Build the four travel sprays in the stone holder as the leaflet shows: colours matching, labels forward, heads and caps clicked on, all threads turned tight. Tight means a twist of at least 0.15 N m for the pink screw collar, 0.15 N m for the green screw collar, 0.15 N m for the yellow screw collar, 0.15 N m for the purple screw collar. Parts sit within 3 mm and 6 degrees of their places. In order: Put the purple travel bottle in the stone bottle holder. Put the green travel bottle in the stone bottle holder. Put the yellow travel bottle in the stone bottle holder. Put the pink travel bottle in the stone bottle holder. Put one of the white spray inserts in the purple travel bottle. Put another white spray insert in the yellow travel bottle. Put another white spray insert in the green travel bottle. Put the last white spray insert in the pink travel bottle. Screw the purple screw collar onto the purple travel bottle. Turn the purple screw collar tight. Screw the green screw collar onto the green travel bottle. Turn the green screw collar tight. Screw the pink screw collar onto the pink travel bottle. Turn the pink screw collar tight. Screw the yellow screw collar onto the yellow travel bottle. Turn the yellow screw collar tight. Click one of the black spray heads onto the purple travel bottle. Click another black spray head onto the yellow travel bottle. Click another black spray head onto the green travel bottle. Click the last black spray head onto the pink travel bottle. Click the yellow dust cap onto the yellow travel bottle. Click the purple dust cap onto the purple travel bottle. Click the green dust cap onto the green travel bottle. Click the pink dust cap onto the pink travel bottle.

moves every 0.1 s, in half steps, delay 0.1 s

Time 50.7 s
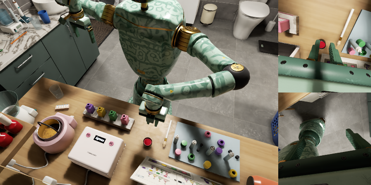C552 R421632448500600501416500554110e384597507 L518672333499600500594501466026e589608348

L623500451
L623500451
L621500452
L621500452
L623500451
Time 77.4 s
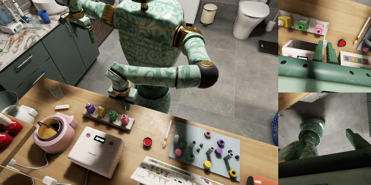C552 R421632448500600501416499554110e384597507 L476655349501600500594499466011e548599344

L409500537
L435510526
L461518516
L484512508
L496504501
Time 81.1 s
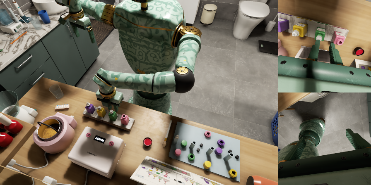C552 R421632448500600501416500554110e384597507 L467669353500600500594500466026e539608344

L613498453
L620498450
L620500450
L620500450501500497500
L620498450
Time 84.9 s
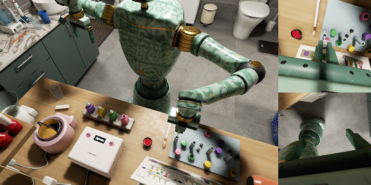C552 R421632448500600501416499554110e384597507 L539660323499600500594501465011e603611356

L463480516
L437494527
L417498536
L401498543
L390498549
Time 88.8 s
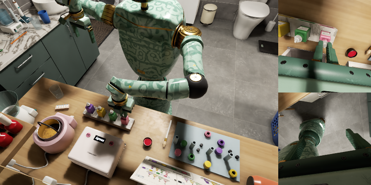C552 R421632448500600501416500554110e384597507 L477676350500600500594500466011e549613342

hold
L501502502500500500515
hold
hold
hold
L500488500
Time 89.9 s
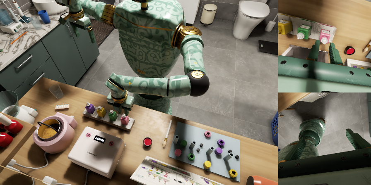C552 R421632448500600501416500554110e384597507 L478670350500600500594500465026e551609342

L565498485
L592500477
L613500472500500500513e613512508
L625498469e626518518
L631500469e626514531
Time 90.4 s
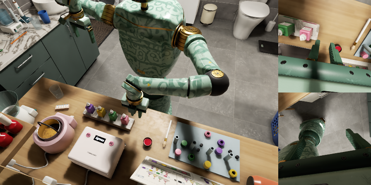C552 R421632448500600501416500554110e384597507 L497669345499600500594501466027e569610343

L634500470
L634498470
L634500470
L635500468
L633500469
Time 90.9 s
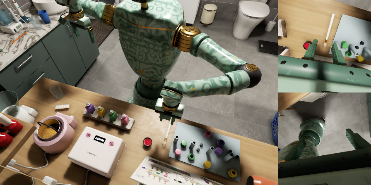C552 R421632448500600501416500554110e384597507 L536669336499600500594501465039e608615359

L633500469
L633500469
L635510468
L635528468
L626552471501500496500
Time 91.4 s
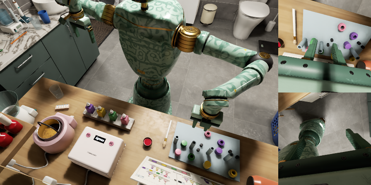C552 R421632448500600501416500554110e384597507 L571671327499600500594501466039e625617378

Re500500500 L612574474e521514535
L588574479
L559556487
L532532495
L514512497
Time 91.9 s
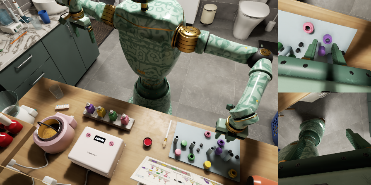C552 R421632448500600501416500554110e384597507 L594687321500600501594500466039e628619384

L504502499
hold
hold
L497508499
L497516497
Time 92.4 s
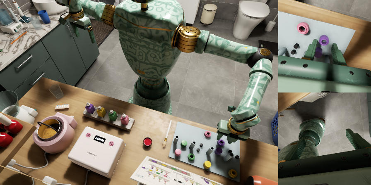C552 R421632448500600501416500554110e384597507 L594689321500600500594500466039e628619383

L497528499
L500538500
L500532500
L500522500
hold
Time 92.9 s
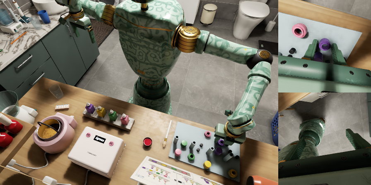C552 R421632448500600501416499554110e384597507 L594697320500600500594500466039e626620381

L501502502
hold
L500500500500500500461
hold
hold
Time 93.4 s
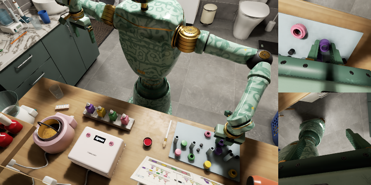C552 R421632448500600501416500554110e384597507 L594697320500600500594500466028e626620381

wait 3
L499480503
L491458503
L471430508500498500500
L450410514500496500500
L423402522500496500500
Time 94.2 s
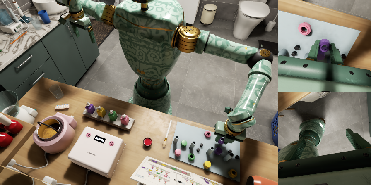C552 R422632448500600501416499554110e384597507 L590686322500600500594500467028e627619383

L397408527501494502500
L383436530503492501500
L376466532502490499500
L373486536500490500500
L373496536501488502500e442488429
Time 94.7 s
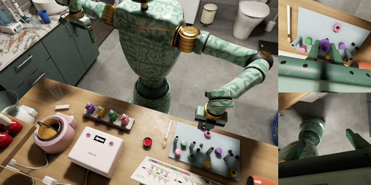C552 R421632448500600501416499554110e384597507 L565669328501600500596499473028e621617373

L374500535501486502500
L374498535501484502500
L373500536501482502500
L373500536501480502500
L373500536499478503500
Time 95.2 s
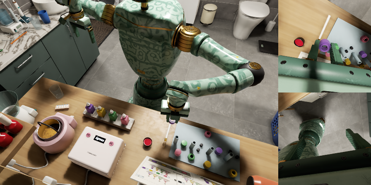C552 R421632448500600501416499554110e384597507 L528669339501600500599499488028e595613351

L373498536499478504500e386476454
L374498535501478502500e378476463
L374498535501478502500
L373500538499480503500
L373500538499482503500
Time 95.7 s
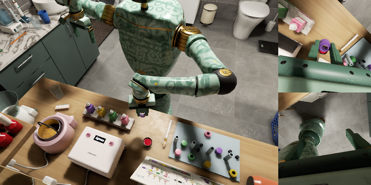C552 R421632448500600501416499554110e384597507 L494669348501600500600499509028e562608342

L374498535499482503500
L374498535499484503500
L374500535499486503500
L374500535499488504500
L374498535499490504500
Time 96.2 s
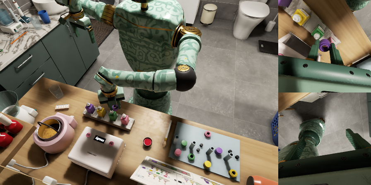C552 R421632448500600501416499554110e384597507 L461669358502600500597498523028e528606348

L376498534499492503500
L390500531499494503500
L410500526499494503500
L437500519
L462500512499498503500
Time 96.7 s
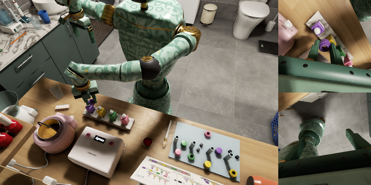C552 R421632448500600501416499554110e384597507 L432669366501600501595499530028e503609365

L482500504
hold
hold
hold
L499508503
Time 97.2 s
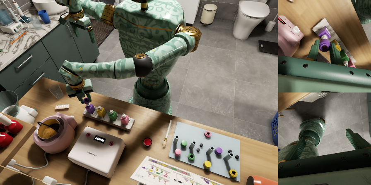C552 R421632448500600501416500554110e384597507 L429669367500600500595500531028e501609367

L498516505
L498522505
L499520503
L499516503
L501512502
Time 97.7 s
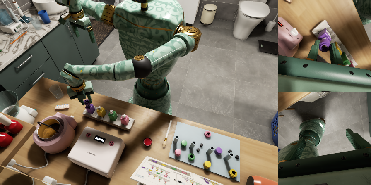C552 R421632448500600501416500554110e384597507 L428674367500600500595500531028e500612367

L501510502
L500506500
L500504500
hold
L501504502
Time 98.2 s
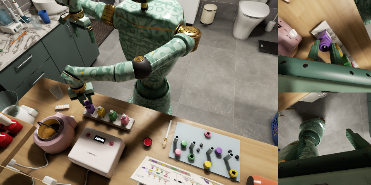C552 R421632448500600501416500554110e384597507 L428676368500600500595500530028e500613367

L500504500
hold
L503500501
hold
hold
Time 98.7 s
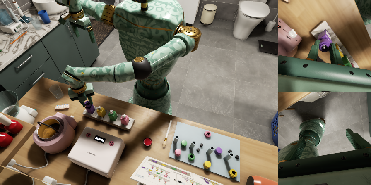C552 R421632448500600501416500554110e384597507 L428677368500600500595500531028e500614367

hold
L500502500
L500504500500504500500
L501504502500524500500
L500502500500548500500
L500502500500580500500
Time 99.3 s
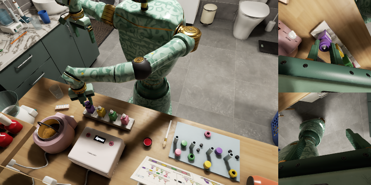C552 R421632448500600501416500554110e384597507 L428677368500600500597500523028e500615367

L500502500500606500500
L500502500500616500500
L502502499500618500500
L502502499500620500500
L500502500502620499500
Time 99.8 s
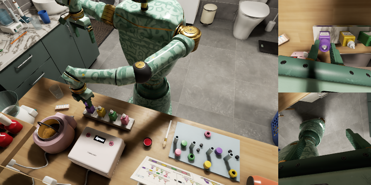C552 R421632448500600501416500554110e384597507 L428677368500600500569500428028e501621367

L501502502499620498500
L501502502500618500500
L502502499502618499500
L502502499502620499500
L501504502499620498500
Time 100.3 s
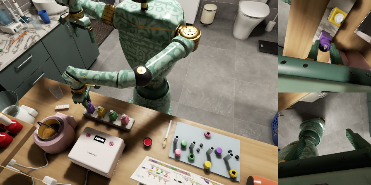C552 R421632448500600501416500554110e384597507 L428677367500600500466500406028e501627368

L501504502499620498500
L503504501499620498500
L503504501499620498500
L502504499501620497500
L502504499501618497500
